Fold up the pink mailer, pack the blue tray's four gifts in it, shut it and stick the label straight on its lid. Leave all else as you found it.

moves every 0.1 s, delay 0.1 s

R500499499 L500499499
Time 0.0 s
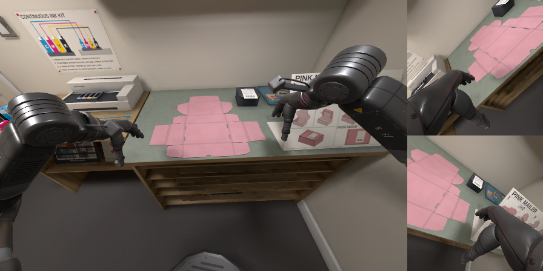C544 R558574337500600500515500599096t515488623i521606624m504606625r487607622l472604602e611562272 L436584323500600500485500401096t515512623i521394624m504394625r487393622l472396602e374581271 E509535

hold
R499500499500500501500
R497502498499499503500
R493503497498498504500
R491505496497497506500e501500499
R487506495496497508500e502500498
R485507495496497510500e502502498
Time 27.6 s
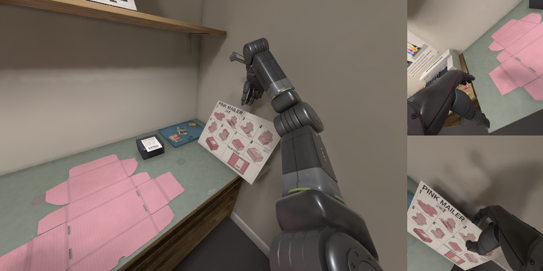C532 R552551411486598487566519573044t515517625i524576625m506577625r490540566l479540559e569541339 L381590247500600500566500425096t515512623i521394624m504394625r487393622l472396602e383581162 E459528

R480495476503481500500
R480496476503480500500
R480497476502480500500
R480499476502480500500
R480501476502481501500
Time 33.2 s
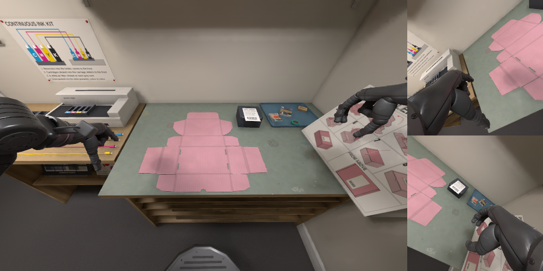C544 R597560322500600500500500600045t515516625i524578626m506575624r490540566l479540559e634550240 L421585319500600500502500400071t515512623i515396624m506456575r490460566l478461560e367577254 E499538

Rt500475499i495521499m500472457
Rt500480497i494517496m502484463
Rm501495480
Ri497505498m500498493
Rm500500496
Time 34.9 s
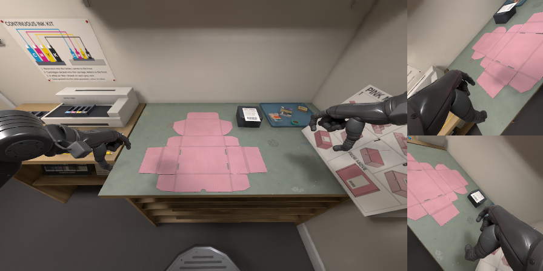C544 R583572321497600502464497593038t515509617i515580612m506544575r490540566l479540559e635552237 L428592319503600502466503406046t515494622i515410625m506456574r490460567l478461560e366579249 E499538

R475522497501481502500i500497498 L513511499501519498500t501490487i501511484
R475522498502480502500t500504497i500498499 L514512499502520499500t500495493i501508491
R476522498502480502500t500503499 L514512499502520499500t500496497i500503497
R476522498502481502500i500497499m500500499 L513512499501519498500
R476523497501481501500i500499500 L513512498501519498500t500495499i500502499m500500499r500499499l501499499
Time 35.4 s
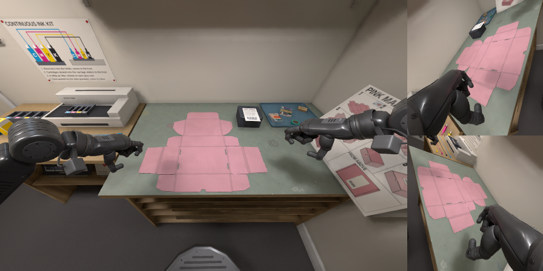C544 R570584319494600503434494574025t516519607i516574607m506544575r490540566l479540559e634553239 L436598318506600503435506424026t516482607i516425607m506456574r490460567l478461560e367583248 E499538

R475523497501481501500t500502500i500498500e499501516 L513512498501520498500t500499500i500501500m500501500l500499500
R475522498501480502500t500501500i500501501e497502518 L514511498502520498500t500498500i500503500m500500499
R476521498502480502500i500501500m500500501e496502519 L514511499502519498500t501501500i500500501m500500501
R476522497502481502500 L513512499501519499500t500499500i500503500m500500499
R475522497502481501500t500499500 L513511498501520499500t500501500i500499500m500500501
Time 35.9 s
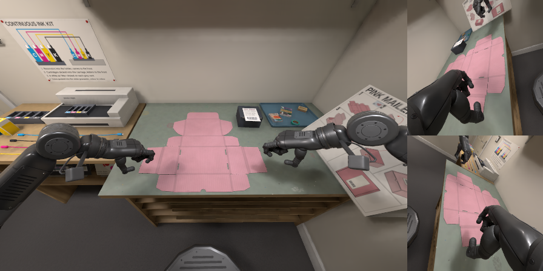C544 R557597318490600502412490546023t516521607i517574608m506544574r490540566l479540559e633555247 L443605317510599503413510451023t516479606i516427607m506456574r490459566l478461560e371589251 E499538

R475523497501480501500 L514512498501520498500t500501500
R475523498501480502500 L514512498502520498500
R476522498501481502500 L513511499502519499500
R475522497502481502500 L514511498502520499500
R477520497502482501500 L513510498501518499500
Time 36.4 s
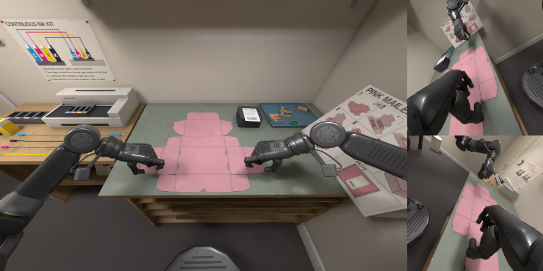C544 R544609317487599500402487513024t516520607i517574607m506544575r490540566l479540559e629559260 L450611316513599501402513485024t516480606i517426607m506456575r490459566l478461560e377596258 E499538

R485512498501488501500 L508506499500511499500
hold
R500499499 L500500498500501500500
hold
R500499499
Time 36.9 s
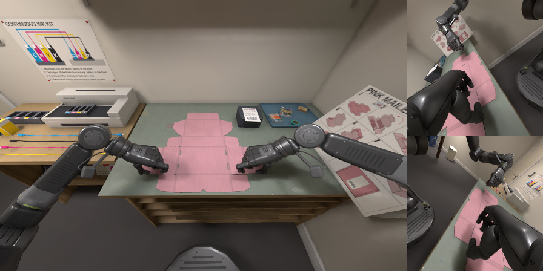C544 R539614316486599500401486498024t516520607i517574607m506544575r490540566l479540559e625563267 L453614316514599500401514500024t516480606i517426607m506456575r490459566l478461560e381598262 E499538

hold
R499502500 L500502500
R499517500500501499500e499503502 L502516500
R498532500e497507505 L504531500501499500500
R498533500 L504533500
R499526500 L503525500
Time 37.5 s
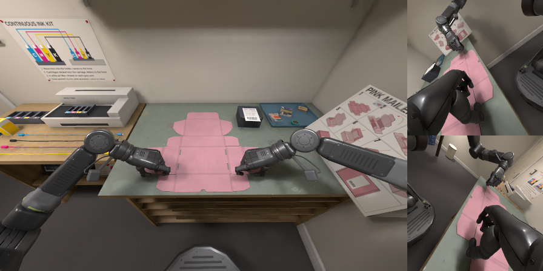C545 R539620316486599500401486499024t516520607i517574607m506544575r490540566l479540559e625564268 L454620316514599500401514499024t516480606i517426607m506456575r490459566l478461560e382600260 E499538

R499519500 L502518499
R499513499 L501513499
R499507499 L500507499
L500507499
Rt501499501 Lt501501501
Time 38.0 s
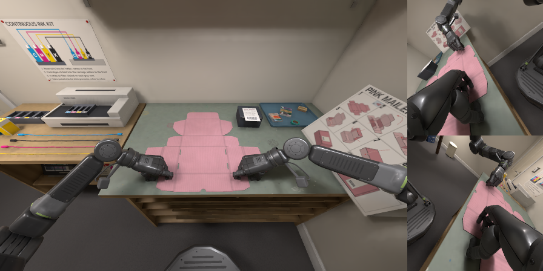C544 R538628317487599501401487500023t515520606i517574607m506544575r490540566l479540559e624567270 L455628317513599501401513499023t516479605i517426607m506456575r490459566l478461560e383603258 E499538

hold
Lt502502502
R499505500t502499502 L501505500
R499503500 L502503501
R497502500 L504502501
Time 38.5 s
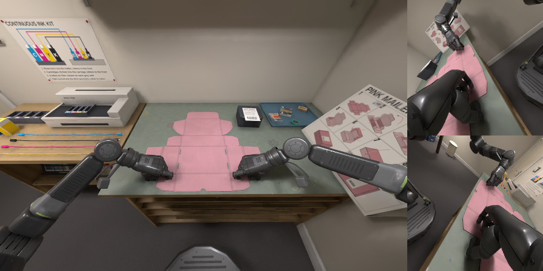C544 R538628317487599501401487499023t516520606i517574607m506544575r490540566l479540559e623567270 L455628317513599502401513499023t516479605i517426607m506456575r490459566l478461560e383603258 E499538

R494502500 L506502500t502502502
R491502500t501499502 L509502499t501502502
R490503499 L510503499
R492500499 L508500500
R495495499 L504496500t500500502
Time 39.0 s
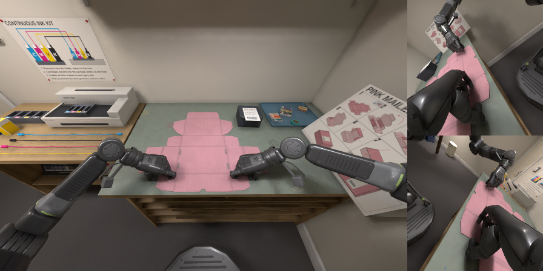C545 R536628317487599500401487500025t517518607i517574607m506544575r490540566l479540559e623567271 L458627317513599501401513499026t517482607i517426607m506456575r490459566l478461560e384604260 E499538

R496491499 L503491499
R496487499t500503499 L503487499t499497500
R495484498 L505484499t499496498
R493482498t499504498 L507482498t499494497
R490481499t499505497e498491505 L510481498
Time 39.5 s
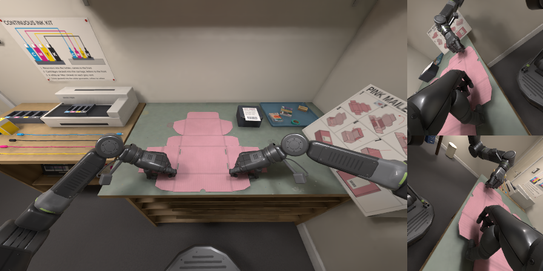C545 R534622317487599500401487500028t517516608i517574607m506544575r490540566l479540559e623566271 L459622317513599501401513498029t517485609i517426607m506456575r490459566l478461560e384603261 E499538

R487482499t499506497 L513482499t500493497
R484484498t499507497 L516484499t501492497
R482487498 L518487499
R480493499t500506498 L520494499t501493498
R480502499 L520503499t501494498
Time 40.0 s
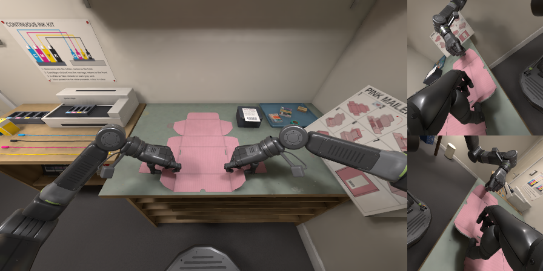C544 R528614318487599500401487500023t517520605i517574607m506544575r490540566l479540559e621563275 L465614317513599501401513499024t517480605i517426607m506456575r490459566l478461560e387601268 E499538

R480508499t500503500 L520509499t501496499
R479511499 L521511500t501499501
R479513500499500502500t501497503 L521512501498500498500t502503504
R481514500499500504500t501492505 L520513501498500495500t502508505
R482511500499500509500t500490504 L518507501500500491500t501508504
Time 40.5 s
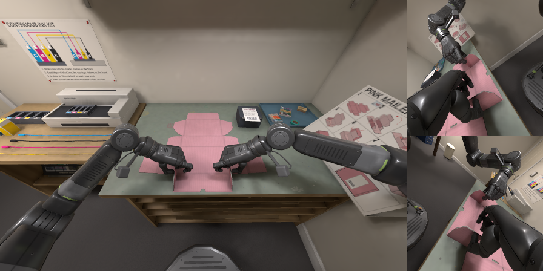C544 R518615317486599500401486500018t517526604i517574607m506544575r490540566l479540559e616563281 L475615317515599500401515499018t517474604i517426607m506456575r490459566l478461560e393603272 E499538

R484503499500500513500t500494502 L515502499501500488500t500506502
R486503497500500515500 L514503497501500485500
R488505498500500516500t500498501e501519492 L512505498500500483500t499502501
R490507499500500517500 L509507499500500483500
R492508500500500517500t500500501 L508508500500500483500
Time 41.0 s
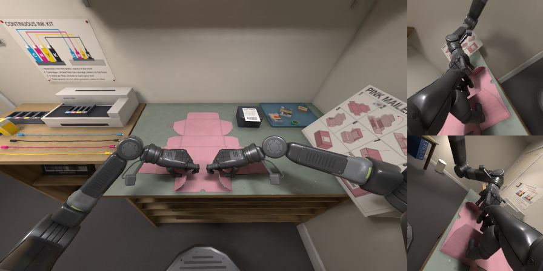C544 R510618317463593499407463500026t517517607i517574607m506544575r490540566l479540559e615572280 L483618317538592500408538499026t517482607i517426607m506456575r490459566l478461560e396611266 E499538

R494509500500500515500t500501500 L507510500500500485500
R494510499501500511500t500502499 L505511500500500489500t500499499
R495509499501500507500t501502499 L504509499501500493500
R497505499500500503500t501502499 L502505499
R498505499t502502499
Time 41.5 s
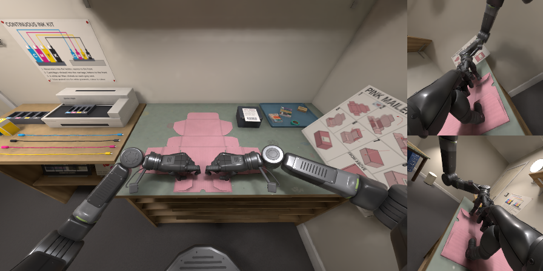C544 R507622318445584500416445499026t517518607i517574607m506544575r490540566l479540559e614584275 L486621317556583502417556499025t517482607i517426607m506456575r490459566l478461560e400618259 E499538

Rt502502499 Lt501499499
Lt502499499
Rt502502499
Lt502499499
hold
R498501498499500500500 L501501498499500500500t503498499
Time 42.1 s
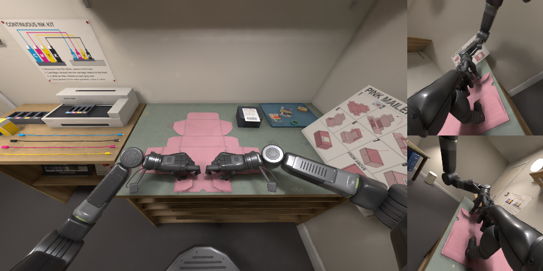C544 R507622318446584500416446499024t518520606i517574607m506544575r490540566l479540559e614584275 L486622318555584502416555500025t517481606i517426607m506456575r490459566l478461560e400618259 E499538

R500496498499500498500 L499496498499500503500
R503491498500500493500 L496491499499500507500t503499500
R505489498500500488500 L494489499500500512500
R506490498500500485500e501468514 L493490498500500514500
R508492499500500485500 L491492499500500515500
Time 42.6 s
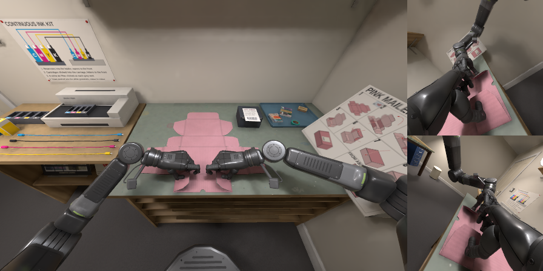C544 R509619317457590500410457500023t519521605i517574607m506544575r490540566l479540559e615578277 L484619317543590501410543499023t520479605i517426607m506456575r490459566l478461560e398614262 E499538

R510493500500500486500t499499501 L490494499500500514500t499501501
R511495500500500487500t498499501 L489495499500500513500t497501501
R511496499500500489500t497499501 L488497499500500511500t496501500
R512497499500500491500 L487497499500500509500t497500500
R514499499500500492500 L487499499500500507500
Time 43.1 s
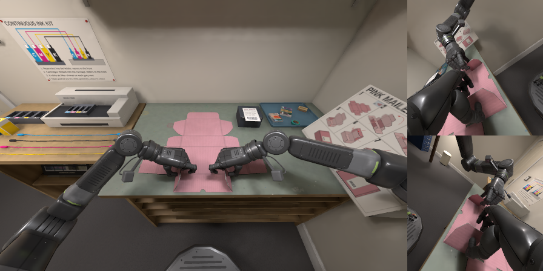C545 R515617317479598500402479500024t517520606i517574607m506544575r490540566l479540559e615566281 L478617317521598501402521499024t517480606i517426607m506456575r490459566l478461560e394607269 E499538

R515501499500500494500 L486500499500500506500
R514497508500500496500 L486495508500500504500
R512483525 L488482524
R511479540 L488479540
R513489548e486498516 L486489548
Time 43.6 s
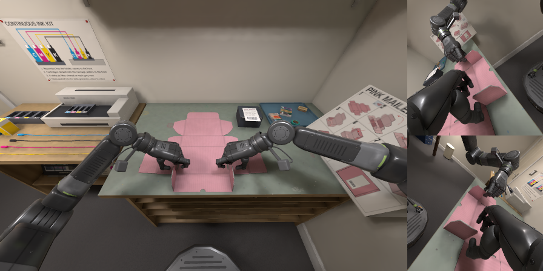C545 R522613324486599500401486500024t516520607i517574607m506544575r490540566l479540559e616563281 L471613323514599501401514499024t516480606i517426607m506456575r490459566l478461560e393602273 E499538

R515501549e484501517 L483502549
R517507549e482504518 L481507548
R519510548 L480510548
R521512547 L479512547
R521513547 L479513547
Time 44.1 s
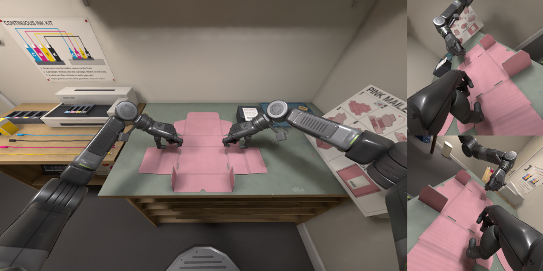C545 R531615349486599499401486500024t516520607i517574607m506544575r490540566l479540559e607564289 L461615349515599500401515499024t516480606i517426607m506456575r490459566l478461560e400595285 E499538

R521514547 L478514547
R516511537 L482511537
R508506518 L491505518
R502500504501500499500
R501498498
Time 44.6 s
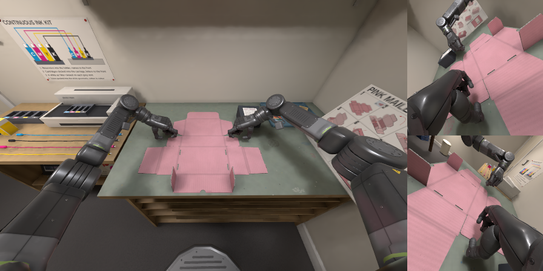C545 R539620366486599499401486499024t516520607i517574607m506544575r490540566l479540559e595568297 L454620366515599500401515499024t516480606i517426607m506456575r490459566l478461560e409587294 E499538

hold
hold
hold
R498510498e497502501 L502511499
R497520497 L504521498499500501500
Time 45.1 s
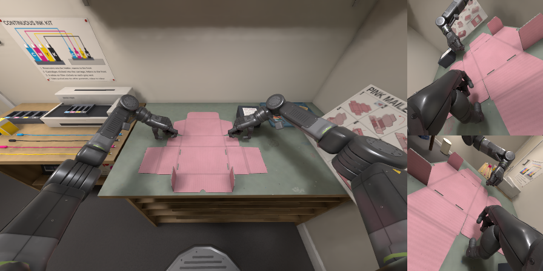C545 R539621366486599500401486499024t516520607i517574607m506544575r490540566l479540559e595568298 L454620366514599501401514499024t516480606i517426607m506456575r490459566l478461560e409587294 E499538

R497521497 L504522498
R498513499 L502513499
R499506499 L501507499
R498503498 L501504498
R495503499 L504504499t500501501
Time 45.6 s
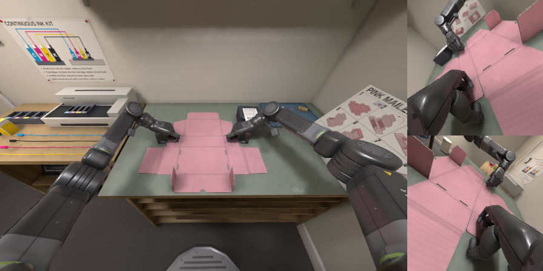C545 R538628366486599500401486500024t516520606i517574607m506544575r490540566l479540559e593571298 L455628366513599500401513499023t516479606i517426607m506456575r490459566l478461560e411590295 E499538

R492503499 L507503499
R491503499 L509503499
R491502499t501500501 L509503499
R494498499 L506498498
R495493498 L505494498500501499500t501500501
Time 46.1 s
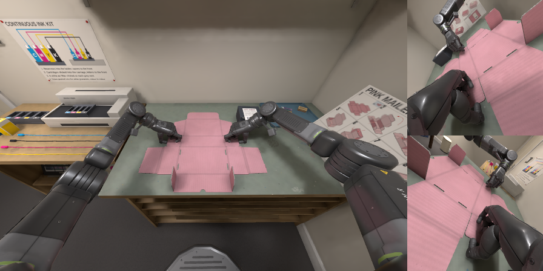C544 R535628367487599500401487500025t516519606i517574607m506544575r490540566l479540559e592572299 L457628367512599500401512499025t516481606i517426607m506456575r490459566l478461560e413590295 E499538

R495488498500500501500 L505489498
R494484498 L505484498t501498499
R492481498 L507481498t500496498
R490480498t500504498 L510481498
R487481498e496490504 L513481499t500495498
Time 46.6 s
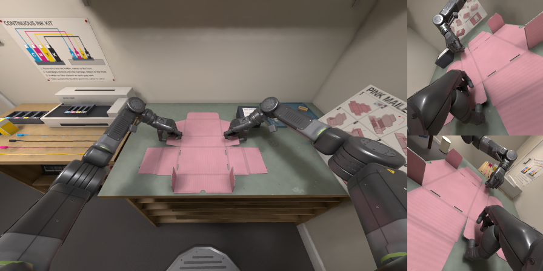C545 R534622366487599500401487500027t517517608i517574607m506544575r490540566l479540559e593569299 L459622366513599500401513499027t518483608i517426607m506456575r490459566l478461560e412589295 E499538

R484483498t500505497e495490505 L516483499t500494498
R482485498 L519485498
R480489498t500505498 L520489498t499493498
R479498498t500504499 L521498499t499493498
R479506499 L521507499
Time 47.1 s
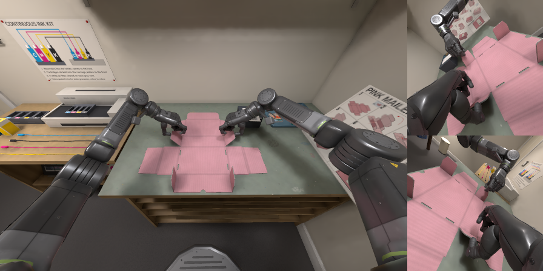C544 R527613367487599501401487500022t517521605i517574607m506544575r490540566l479540559e592565301 L465613367513599501401513499024t517480606i517426607m506456575r490459566l478461560e414586298 E499538

R478510499 L522511499
R478513499t501499501 L522514500498500499500t500499501
R479516500498499503500t502497503 L520516501498500497500t502503503
R481517500498500506500t502493504 L518516501499500494500t501508505
R483512500499500511500t501492504 L517505501500500489500t501506503
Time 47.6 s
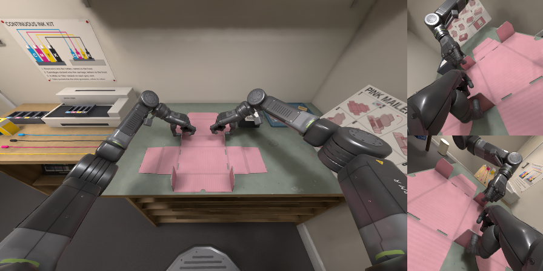C545 R517616366485599500401485500020t517524605i517574607m506544575r490540566l479540559e586565303 L475616366515599500401515499019t517476605i517426607m506456575r490459566l478461560e420587299 E499538

R485501497501500514500t500495502 L516500497501500486500t500504502
R488503496501500516500t499497501e499518496 L513503496500500484500t499503501m500500499
R489505497500500517500 L510506498500500483500
R491507500500500517500 L508508499500500483500
R492509500500500517500t500501499 L507509500500500483500t500500499
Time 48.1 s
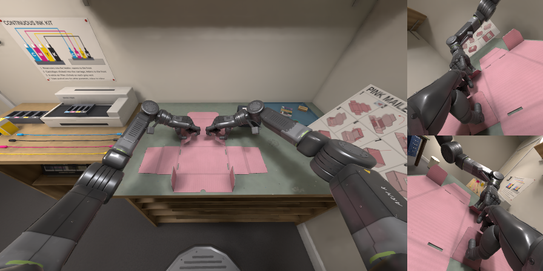C545 R509618366459591500409459500026t517517607i517574607m506544575r490540566l479540559e585575301 L483618366541591500409541499025t516481607i517426607m506456574r490459566l478461560e423594296 E499538

R494510499500500513500 L506510499500500487500
R495511498500500509500t500502499 L505511498500500491500
R496507498 L504507498
R497505498500500502500t501502499 L502506499500500498500t501499499
L502506499
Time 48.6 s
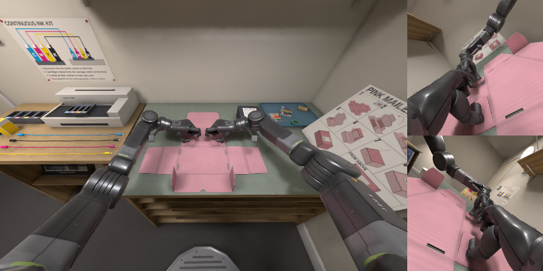C545 R507621367445584500416445500025t516519607i517574607m506544575r490540566l479540559e582584300 L486621367555584501416555500026t516482607i517426607m506456574r490459566l478461560e426598295 E499538

R497505499 Lt502498499
Rt502501500
Rt502501500 Lt503498500
hold
R497504498 L503504498499500499500t504499499
R499499497500500498500 L501500498499500501500t503499499
R501494497500500495500 L498495497499500505500t504499499
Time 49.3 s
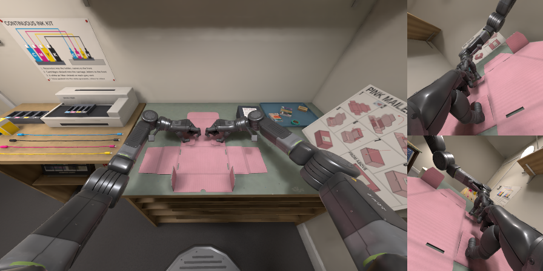C545 R507621367445584500416445500024t518519606i517574607m506544575r490540566l479540559e582584300 L486621367554584501416554499025t517481606i517426607m506456574r490459566l478461560e426598295 E499538

R504490498500500490500 L495490497500500510500t503499500
R506488498500500486500t501501500 L493488498501500513500e490486505
R507490498500500485500 L492490498500500514500t500500501
R508492499500500486500 L491493499500500514500
R510495499500500486500e501479505 L490495499500500514500t497501501
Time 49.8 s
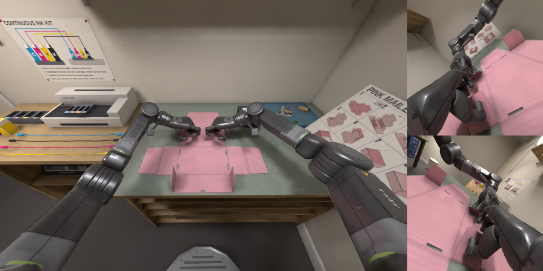C545 R510618366462593500407462500023t519521606i517574607m506544575r490540566l479540559e585576301 L483618366538592500408538499023t521479606i517426607m506456574r490459566l478461560e422594296 E499538

R512496499500500488500t498499500e501481504 L489495500500500512500t496501500
R513497499500500490500t497499500 L487497499500500510500
R513498499500500492500 L486498499500500508500t498500500
R514500499500500493500 L486501498500500507500
R514500498500500494500 L485501498500500506500m500501501
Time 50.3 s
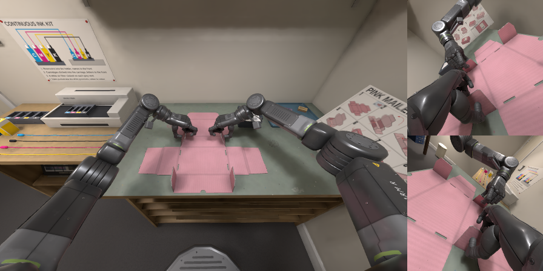C545 R516617366481598500402481500023t517520606i517574607m506544574r490540566l479540559e586568303 L476617366519598500402519500024t517480606i517426607m506456573r490459566l478461560e419589298 E499538

R511490494 L488490494
R507478490 L492479490
R503477492 L496480491
L498490495
hold
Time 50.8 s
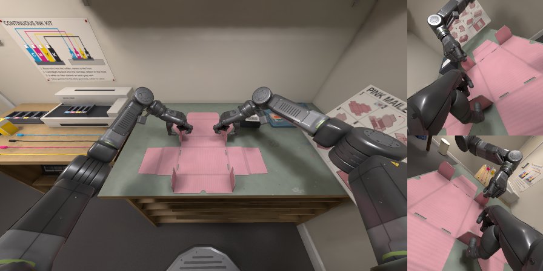C545 R522610364486599501401486500023t516520606i517574607m506544575r490540566l479540559e592563300 L471610363513599501401513500024t517480606i517426607m506457574r490459566l478461560e415587297 E499538

hold
hold
hold
R500498498 L500498498
R500498497 L500497498
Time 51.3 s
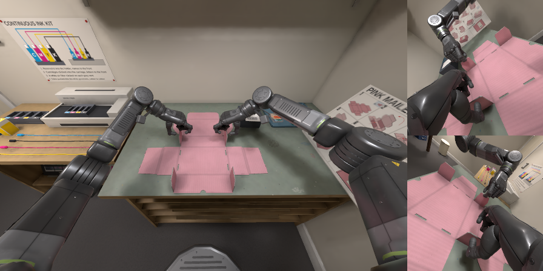C545 R521610364486599500401486500023t516520606i517574607m506544575r490540566l479540559e591563301 L471610363514599500401514500024t517480606i517426607m506457574r490459566l478461560e415587297 E499538

hold
hold
hold
L500499498
Rt501498504i499503506
Rt502490513i498513514
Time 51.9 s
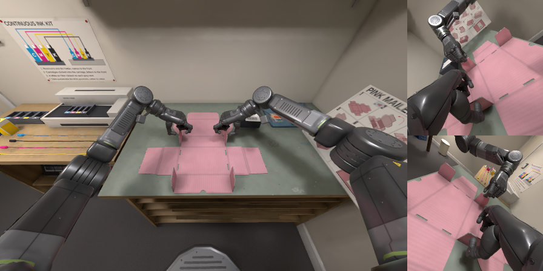C545 R521610363486599500401486500024t516520606i516574608m506544575r490540566l479540559e592563300 L471610363514599500401514500024t517480606i517426607m506457574r490459566l478461560e415587297 E499538

Rt500479517i498524516
Rt499472512i500526509
Rt499478504i501516502
Rt498488499i501506499
hold
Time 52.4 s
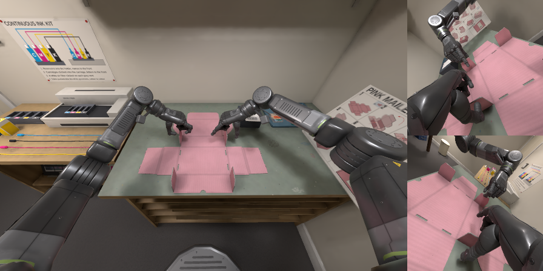C545 R521610363486599500401486500069t517490624i515605624m506544575r490540566l479540559e592563300 L471610363514599500401514500024t517480606i517426607m506457574r490459566l478461560e415587297 E499538

hold
Ri500501500
hold
hold
R497499490500500499500t500511502i500488502 L494499492
R494499481500500498500t500517502e509495496 L489499485
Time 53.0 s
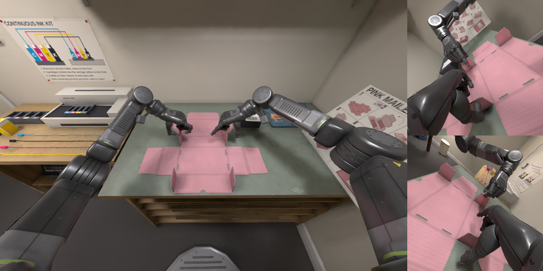C545 R521610363486599500401486500072t515488623i515606624m506544575r490540566l479540559e592563300 L471610363514599500401514500024t517480606i517426607m506457574r490459566l478461560e415587297 E499538

R493498477500500497500t500516501i500489501e511493495 L485499481
R492498477500500497500t500512500i500491500e509494496 L485499481
R492499478500500498500t500510500i500489500e507497496 L485500483
R490500479500500498500i500490500e505497497 L485500484
R489501481500500497500t500511499i500493500m500500499e502497499 L483501485
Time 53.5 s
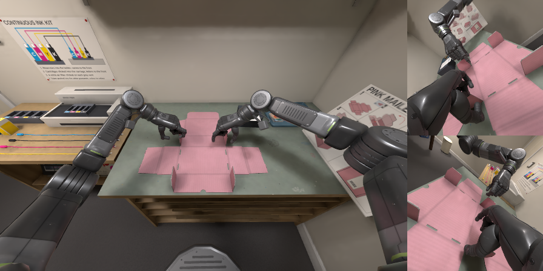C545 R518610353491600500400491500042t515509624i515587626m506544575r490540566l479540559e597560298 L465610355514599500401514499024t517480606i517426607m506457574r490459566l478461560e406591291 E499538

R487503482t500501500i500499500e499497501 L482503487
R484503484500499498500t500504500i500494500 L481502489
R483505485500500497500t500497500i500499500 L480503490
R482506487499500497500 L480504490
R481506489500500498500i500502500 L480503491
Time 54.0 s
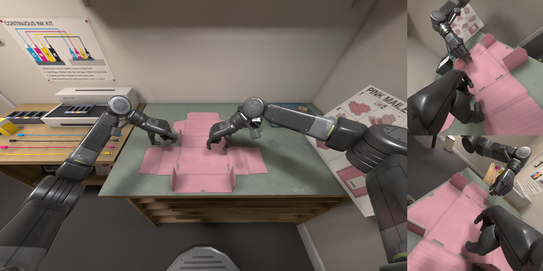C545 R511612344496600500400496500030t515516624i515578626m506544574r490540566l479540559e597559298 L455612349514599500401514500024t517480606i517426607m506457574r490459566l478461560e398593285 E499538

R481507489500500498500 L480503491
R483508490500500497500 L481504491
R487509493 L481503491
R493511495 L481503491
R498513497 L481503490
